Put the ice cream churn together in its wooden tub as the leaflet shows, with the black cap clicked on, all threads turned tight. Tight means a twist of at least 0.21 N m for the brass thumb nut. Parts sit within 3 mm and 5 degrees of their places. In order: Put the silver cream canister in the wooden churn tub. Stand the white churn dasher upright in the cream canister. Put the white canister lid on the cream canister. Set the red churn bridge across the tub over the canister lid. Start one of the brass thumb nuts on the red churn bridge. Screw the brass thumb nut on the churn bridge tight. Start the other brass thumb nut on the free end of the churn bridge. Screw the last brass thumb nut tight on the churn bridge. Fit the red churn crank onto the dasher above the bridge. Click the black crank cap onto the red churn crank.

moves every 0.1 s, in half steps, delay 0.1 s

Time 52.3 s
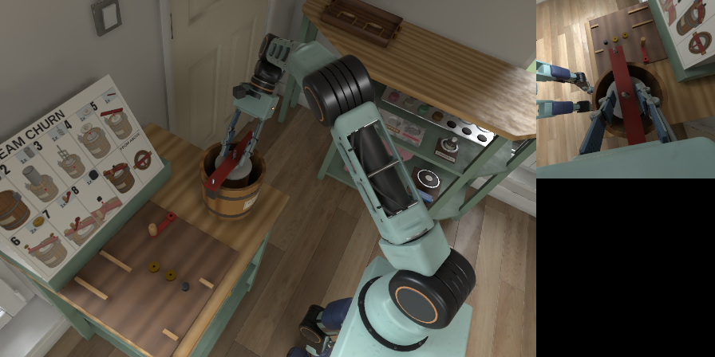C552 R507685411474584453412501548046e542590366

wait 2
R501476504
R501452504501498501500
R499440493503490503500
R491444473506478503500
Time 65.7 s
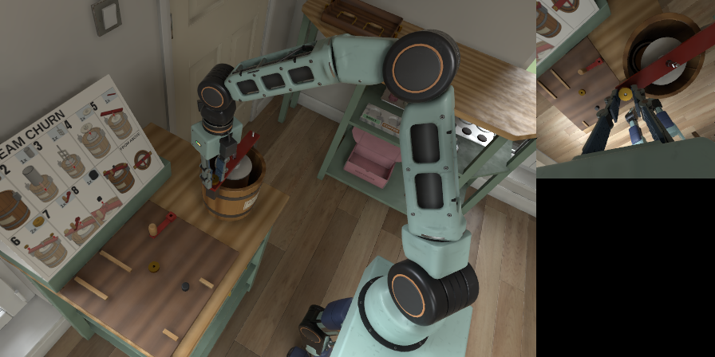C552 R494682387500600500580500560026e564567356

R501500501500608500500
R501500501500610500500
R501498501500602500500
R503498500500578500500
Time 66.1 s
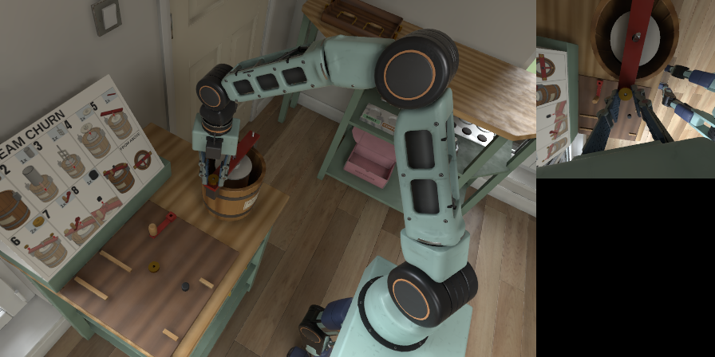C552 R494683387500600500599500485026e560566351

R503498500500550500500
R503498500500536500500
R503498500500536500500
R503498500500536500500
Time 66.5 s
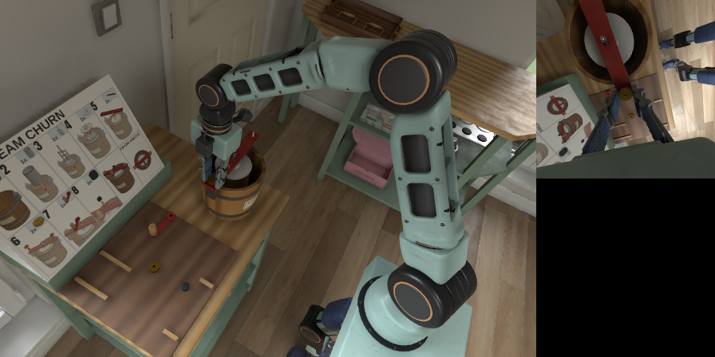C552 R494683387500600500582500442026e557565348

R503498500500540500500
R503498500500564500500
R503498500500592500500
R503498500500604500500
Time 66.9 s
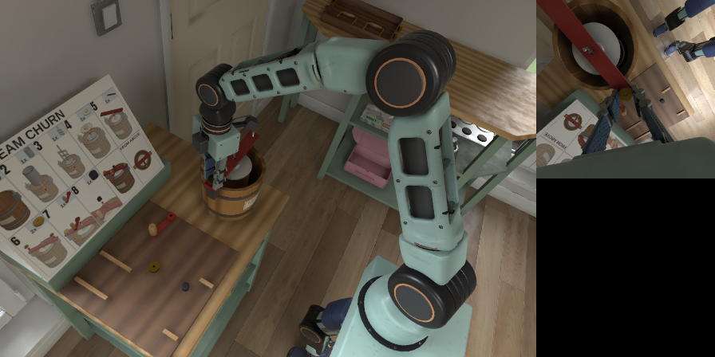C552 R494683387500600499556499417026e556565346

R503498500500606500500
R503498500500608500500
R503498500501608499500
R503498500501606499500
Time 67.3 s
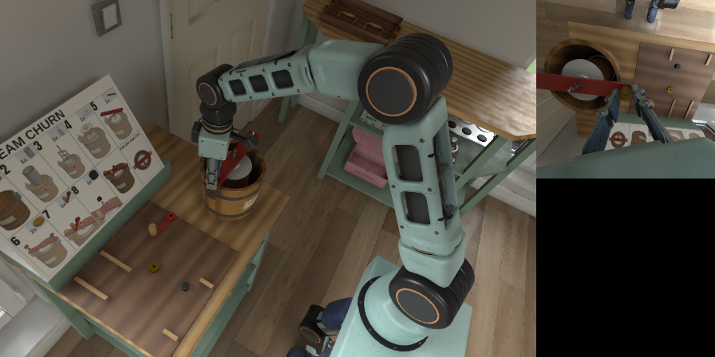C552 R494683387500600499479499402026e552564342

R503498500500606500500
R503498500500608500500
R501498499500606500500
R501498499500606500500
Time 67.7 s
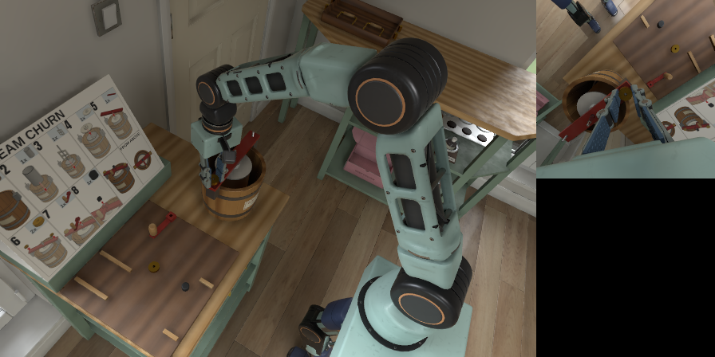C552 R494683387500600500415500448026e549564338

R501498499500608500500
R501498499500606500500
R501498499500606500500
R501498499500608500500
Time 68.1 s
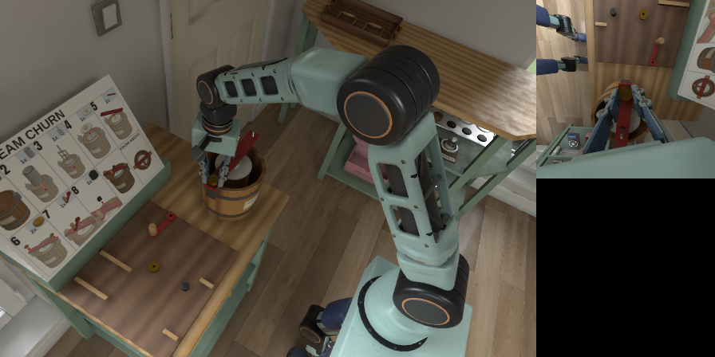C552 R494683387500600500403500525026e545565333

R501498499500608500500
R501498499500608500500
R501498499500608500500
R501498499500608500500
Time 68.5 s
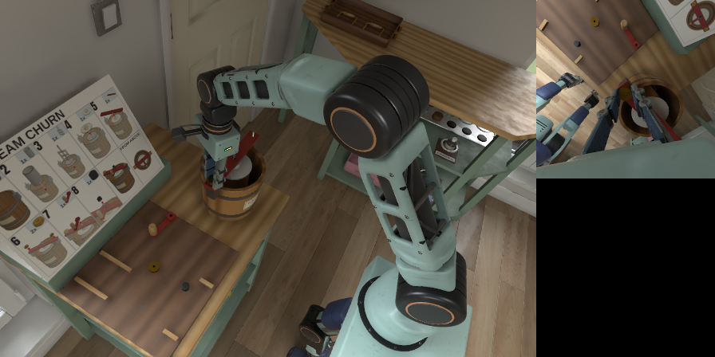C552 R494683387500600500452500588026e541566329

R501498499500606500500
R501498499500608500500
R501498499500606500500
R501498499500584500500
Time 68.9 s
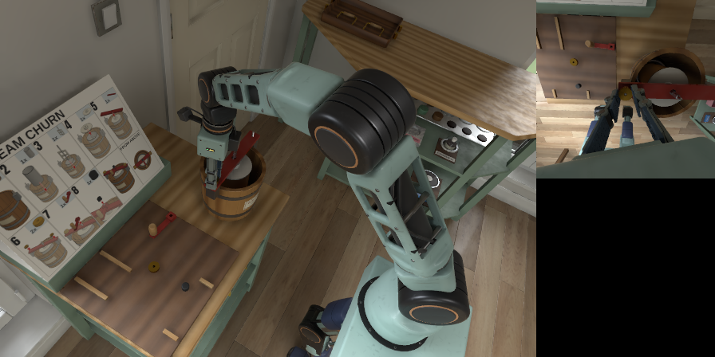C552 R494683387500600500531500595026e536568324

R501498499500560500511
R501498499500534500500
R500498500500506500500
R500500500500478500500
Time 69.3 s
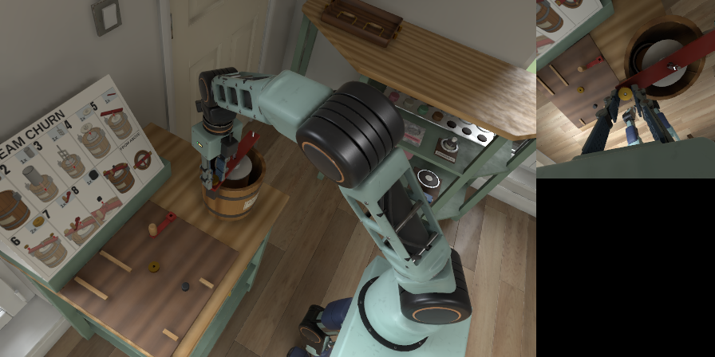C552 R495682387500600500571500570033e533570320

R500500500501452499500
R500500500501424499500
R500500500500404500500
R500500503500396500500
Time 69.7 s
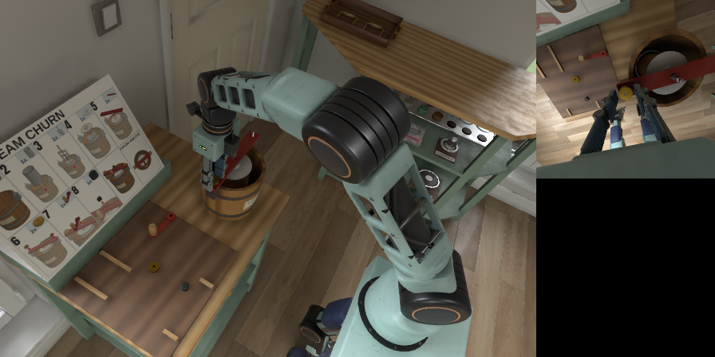C552 R495683387500600500543499590038e535569322

R501500501499392499500
R500498500499394499500
R500498500500392500500
R500500500500394500500
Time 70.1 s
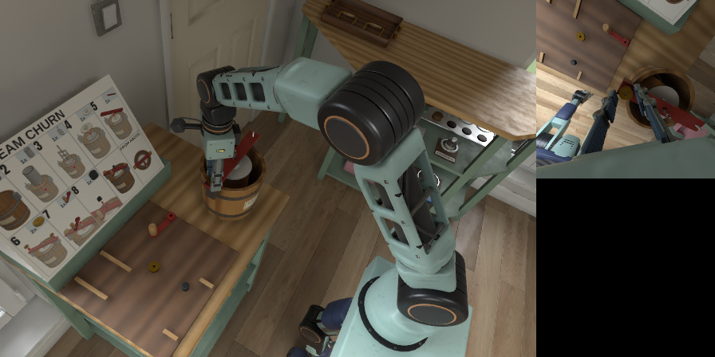C552 R495682387501600500465500594038e540566328

R500500500500394500500
R499500501500394500500
R500500500500392500500
R500500500499392499500
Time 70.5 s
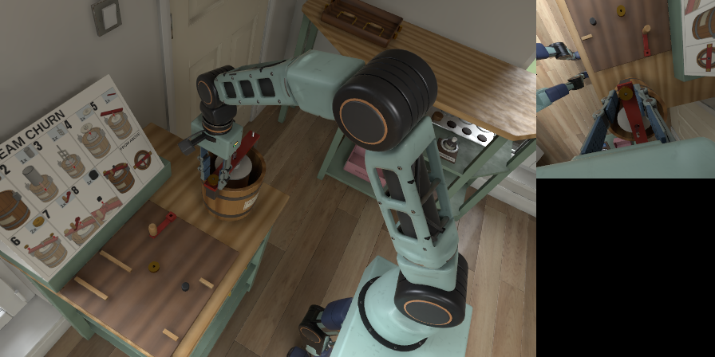C552 R495682387500600500413500549038e544565332

R500500500499392499500
R500500500500394500500
R500500500500394500500
R500500500500394500500
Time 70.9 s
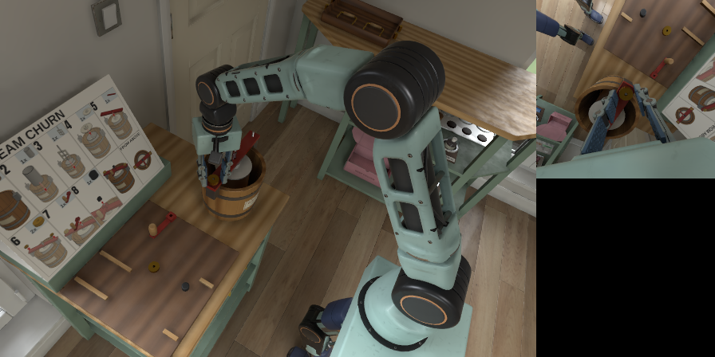C552 R495682387500600500408501460038e548564336

R500500500499394499500
R500500500499394499500
R500500500500392500500
R500500500500394500500
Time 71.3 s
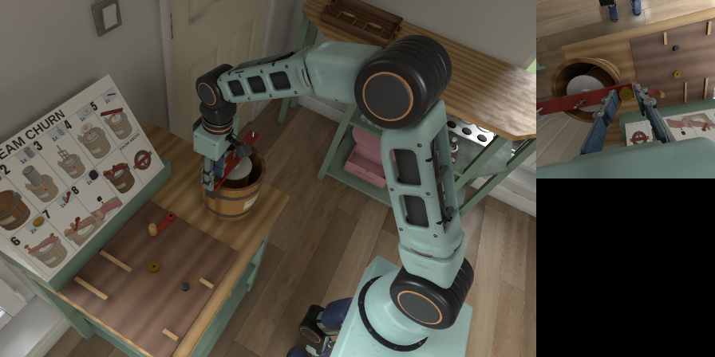C552 R495682387501600500466500406038e552564341

R500500500500394500500
R500502500500392500500
R500500500500394500500
R500500500499394499500
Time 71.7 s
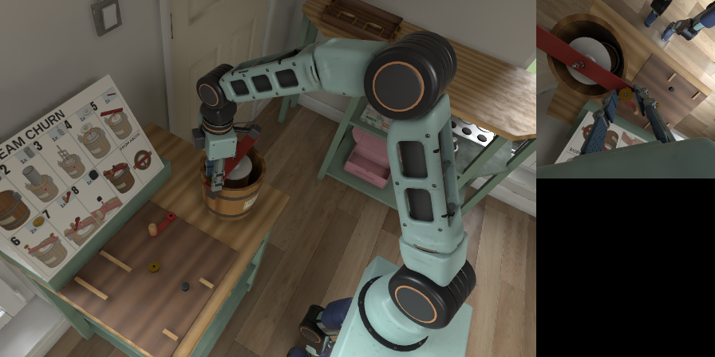C552 R495682387500600500544500410038e555564345

R500500500499394499500
R500500500500392500500
R500500500500392500500
R501500499500394500500
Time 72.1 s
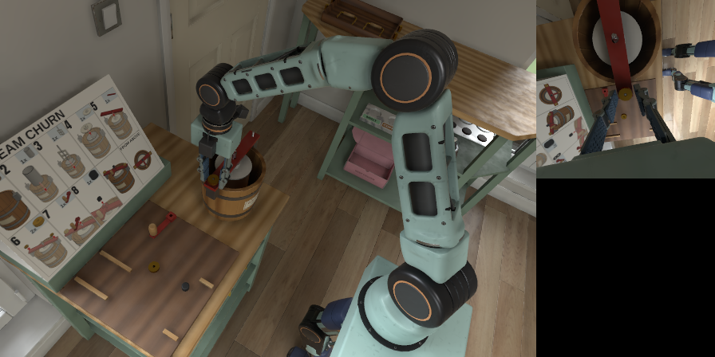C552 R494682387500600500595500470038e559565350

R500500500500392500500
R500500500500392500500
R500502500500398500500
R500502500500416500500
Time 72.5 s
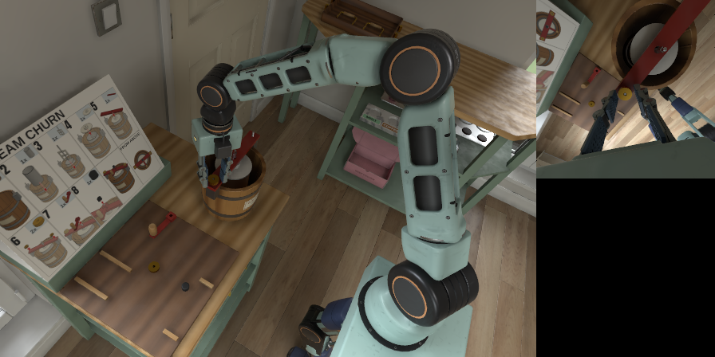C552 R495682387500600500587500549038e563567355

R500500500500438500500
R500500500500466500500
R500500500
hold
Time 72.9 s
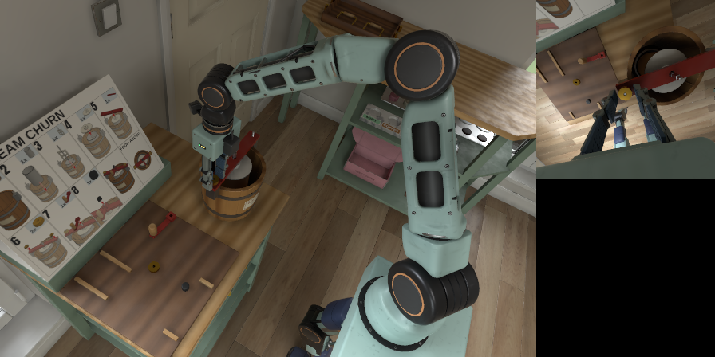C552 R495682387500600500555500584038e565568358

hold
R500500500500502500479
R500500500500506500500
R500500500500524500500
R500500500500546500500
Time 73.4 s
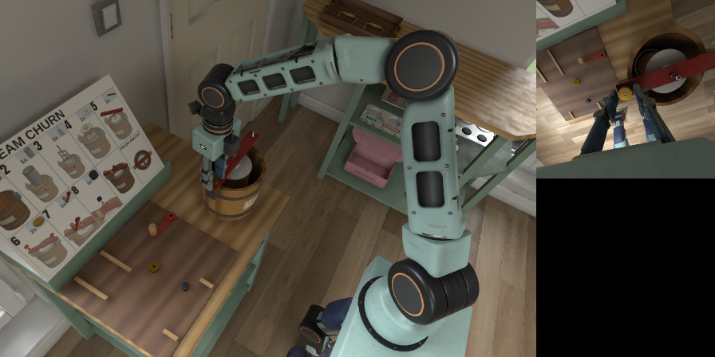C552 R495682387500600500556500583032e565568358

R500500500500574500500
R501500501500596500500
R501500501500606500500
R501500501500608500500
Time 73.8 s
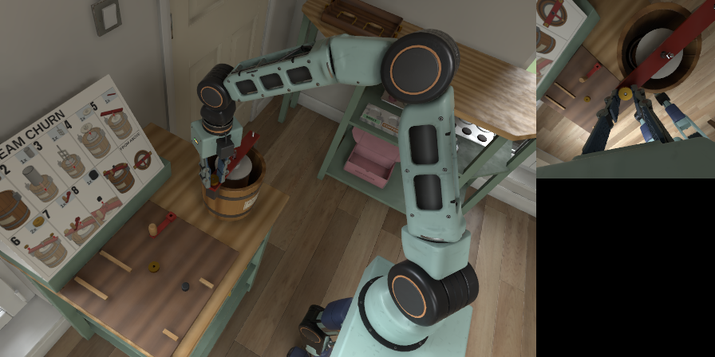C552 R494682387500600500590500544027e563567355

R501500501500606500500
R501500501500608500500
R501500501500608500500
R501498501500608500500
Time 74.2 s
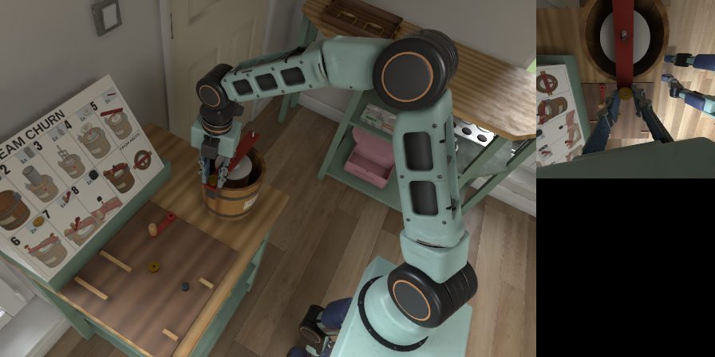C552 R494683387500600500594500465027e559565350

R503498500500608500500
R504498502501606499500
R503498500501608499500
R503498500500608500500
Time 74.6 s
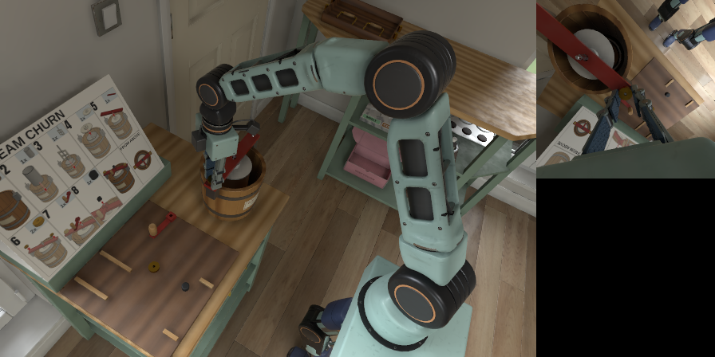C552 R494683387500600500539500408027e555564345

R503498500500608500500
R504498499500608500500
R504498499500606500500
R504498499500608500500
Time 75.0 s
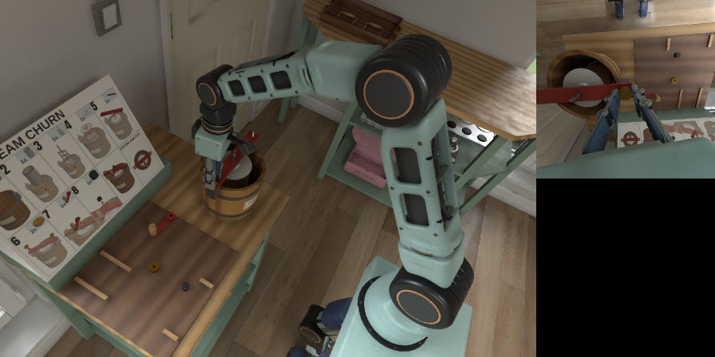C552 R494683387500600500460500408027e551564341

R504498499499606499500
R503498497499608499500
R503498497500608500500
R503498497500606500500
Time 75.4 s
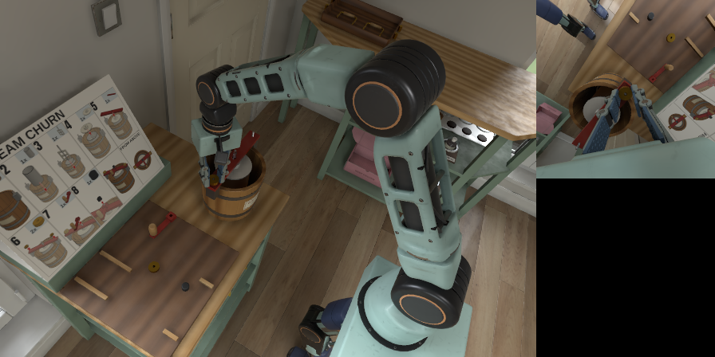C552 R494683387500600500410500456027e548564336

R503498497500608500500
R503498497500606500500
R501498499500606500500
R500498497500608500500
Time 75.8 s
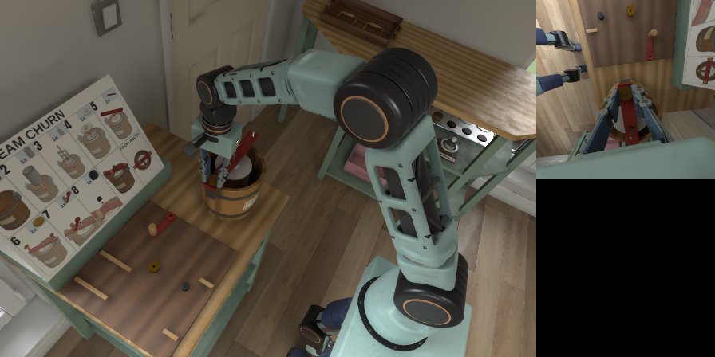C552 R494683387500600500410500544027e544565332

R500498497500606500500
R500498497500608500500
R500498497500608500500
R501498499501606501500
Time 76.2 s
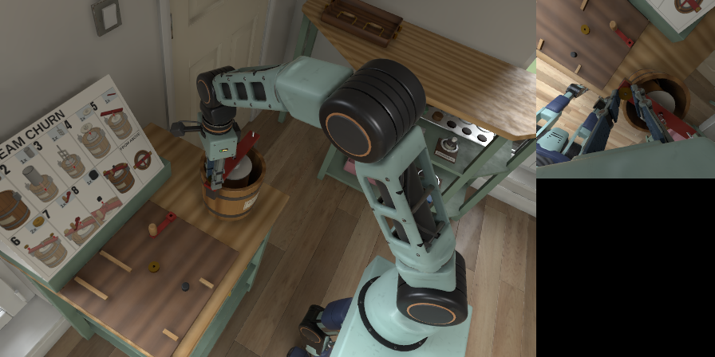C552 R495683387501600500471500596027e539567327

R500498500501606501500
R500498500500602500500
R500496500500586500500
R500496500500560500511
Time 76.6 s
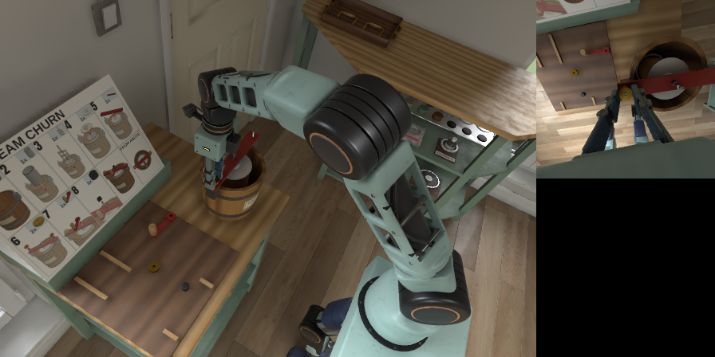C552 R495683387500600500540500592027e535569322

R500496500500532500500
R500498500500506500500
R500502500500478500500
R500502500500452500500
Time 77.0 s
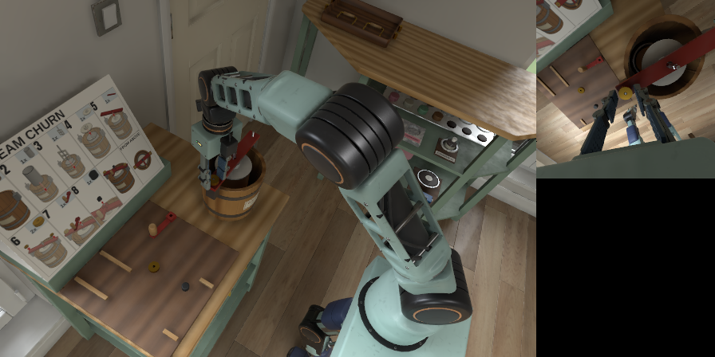C552 R494682387500600500571500570038e533570320

R501500499500424500500
R503500500500404500500
R501500501500394500500
R500500500500392500500
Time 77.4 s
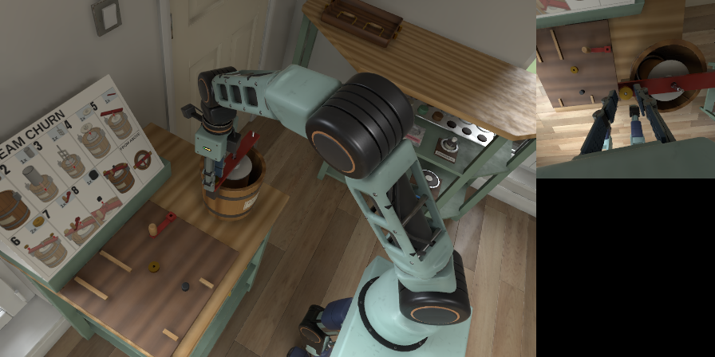C552 R495682387500600500526500597038e536568324

R500500500500392500500
R500500500500392500500
R500500500500392500500
R499498501500394500500
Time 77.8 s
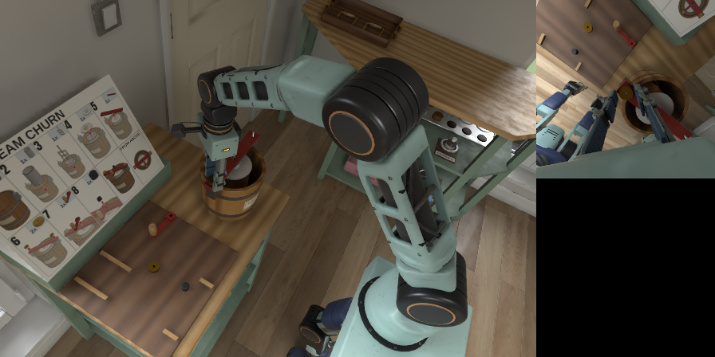C552 R495683387500600500456500590038e541566329

R500498500500394500500
R500500500500392500500
R500500500500392500500
R500500500500394500500
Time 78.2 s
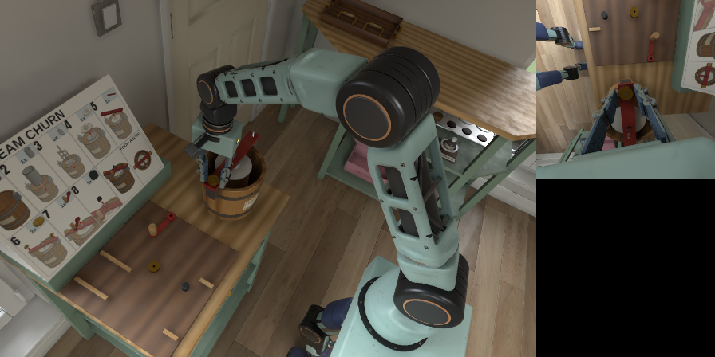C552 R495682387500600500402500520038e545565333

R500500500500394500500
R500500500500394500500
R500500500500394500500
R500500500501394499500
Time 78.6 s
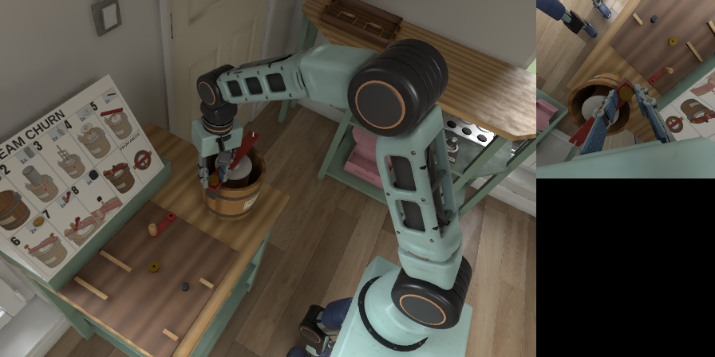C552 R494682387500600500418500443038e549564338

R500500500501392499500
R500500500499392499500
R501502501499394499500
R500502500500394500500
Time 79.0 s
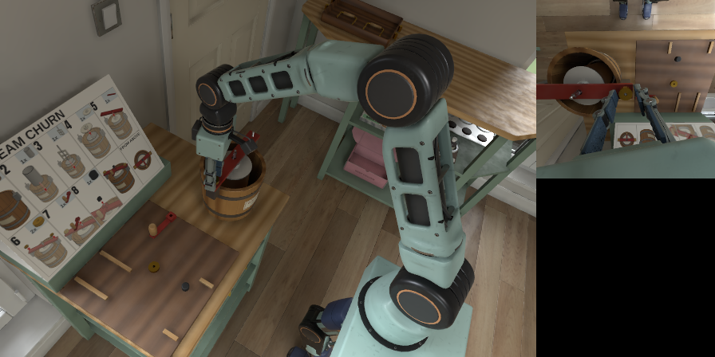C552 R494682387500600500485500401038e553564342

R499500499500394500500
R500500500500394500500
R501500501500392500500
R501500499500394500500
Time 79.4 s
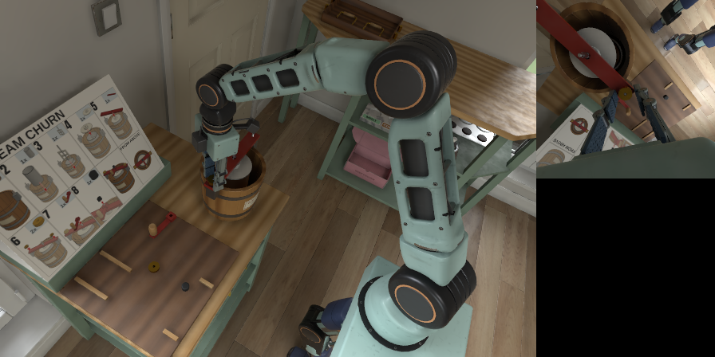C552 R494682387500600500562500421038e556565346

R501500499500392500500
R500500500499394499500
R500500500499394499500
R499500501500394500500
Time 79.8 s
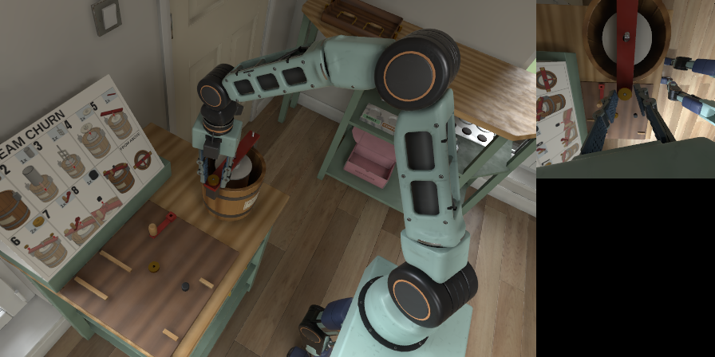C552 R495682387500600500599500490038e560566351

R500500500500394500500
R500500500500396500500
R500500500500416500500
R500500500500440500500
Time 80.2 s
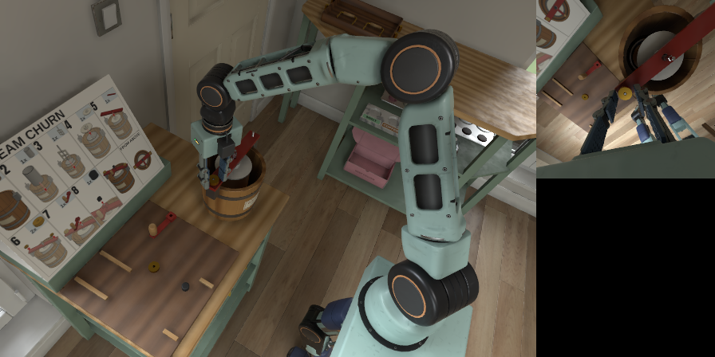C552 R495682387501600500576500565038e564568356

R500500500500468500500
R500502500500490500500
hold
hold
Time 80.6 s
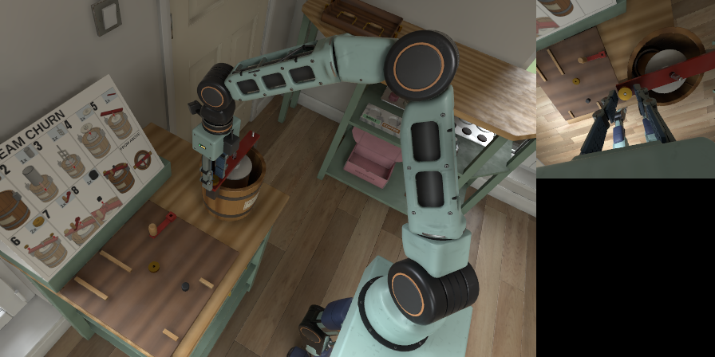C552 R495682387500600500555500584038e565568358

R500500500500502500478
R500500500500506500500
R500500500500524500500
R500500500500546500500
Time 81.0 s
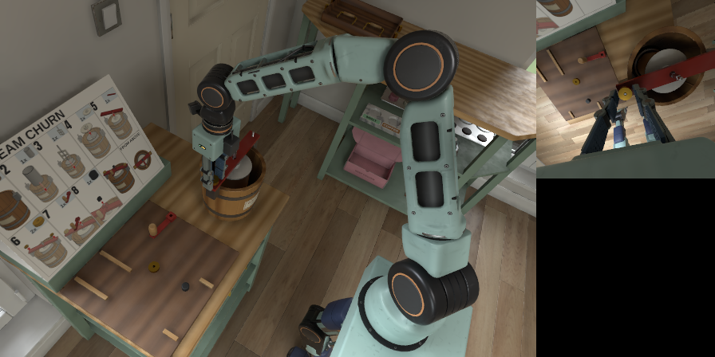C552 R495683387500600500556500583029e565568358

R501498501500574500500
R501498501500596500500
R501498501501604501500
R501498501501608501500
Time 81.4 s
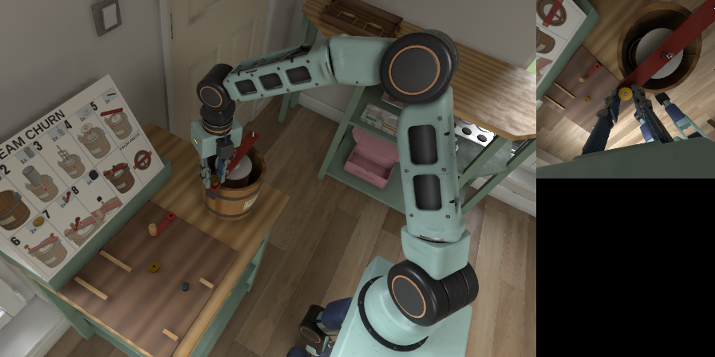C552 R494683387500600500585500552026e562567355

R501498501500608500500
R501498501500606500500
R501498501500608500500
R501498501500606500500
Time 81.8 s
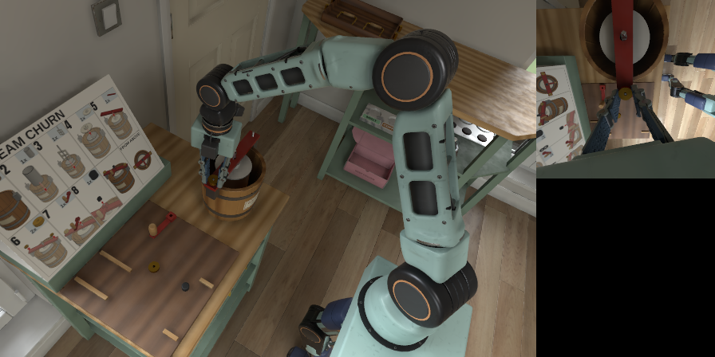C552 R494683387500600499594500465026e559565350

R503498500501608499500
R503498500501606499500
R503498500500608500500
R503498500500602500500
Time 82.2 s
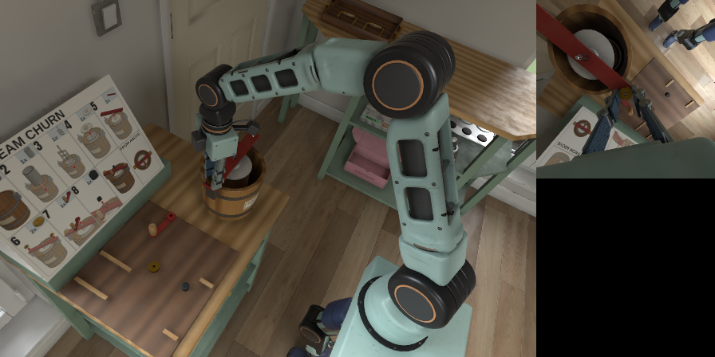C552 R494683387500600500539500408026e555564345

R503498500500578500500
R503498500500550500500
R503498500500538500500
R503498500500536500500
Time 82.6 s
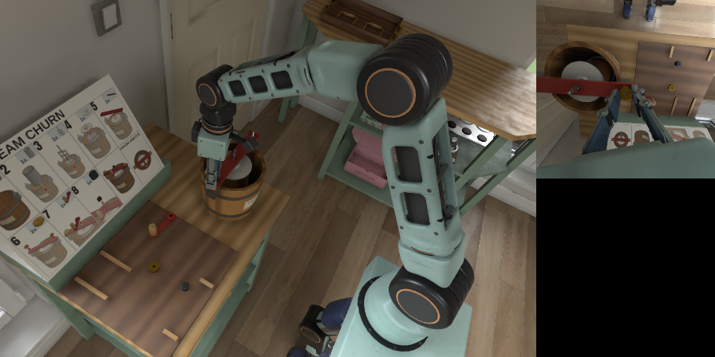C552 R494683387500600500481500402026e552564342

R503496500500534500500
R504496499500540500500
R504498499500564500500
R504496499499592499500
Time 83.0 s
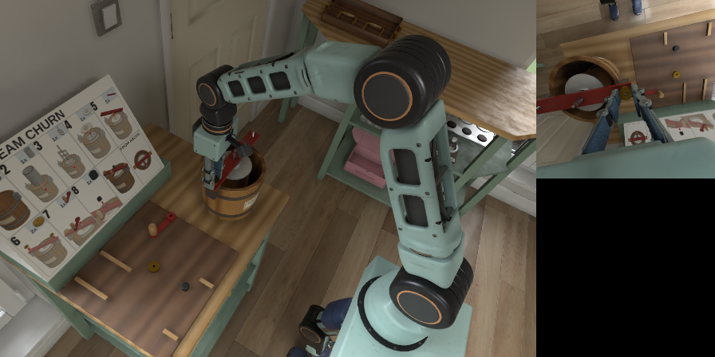C552 R494683387500600500454500411026e551564340

R504496499499604499500
R501496499500606500500
R501496499500608500500
R501496499500608500500
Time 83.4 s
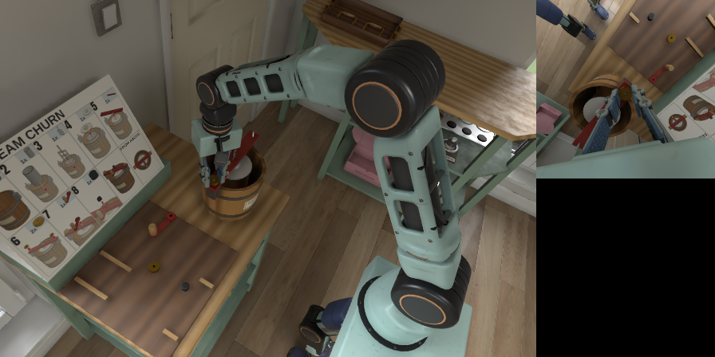C552 R494683387500600500406500466026e548564336

R501496499500608500500
R501496499500606500500
R501496499500606500500
R500496497500608500500
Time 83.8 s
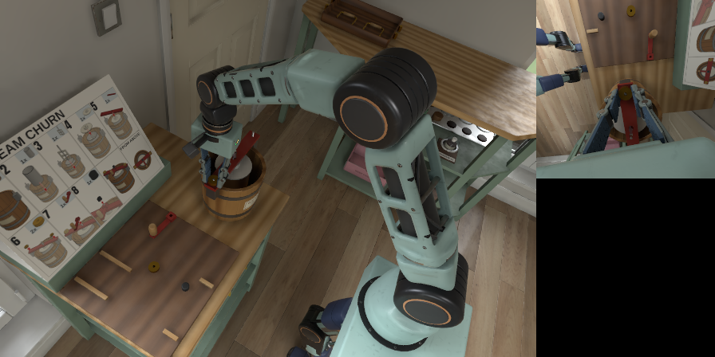C552 R495683387500600500410500544026e544565332

R499496499500606500500
R499496499500606500500
R499496499500606500500
R499496499500606500500
